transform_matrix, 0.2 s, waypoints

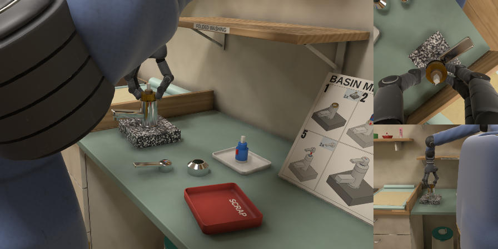R 629 288 151, -1 -1 -100, -54 84 0, 40, tips 0 -32 176, 15 30 178, -15 30 177. Camera -50 -581 439, 66 67 -34, 72 -69 3
matrix: -0.843 -0.537 -0.006 0.629 -0.537 0.843 -0.005 0.288 0.008 -0.001 -1.000 0.151; gripper: 0.040; thumb: 0.000 -0.032 0.176; index: 0.015 0.030 0.178; middle: -0.015 0.030 0.177

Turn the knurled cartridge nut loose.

matrix: -0.530 -0.848 -0.004 0.630 -0.848 0.530 -0.007 0.289 0.008 0.000 -1.000 0.152; gripper: 0.026; thumb: 0.000 -0.008 0.167; index: 0.015 0.011 0.172; middle: -0.015 0.012 0.172
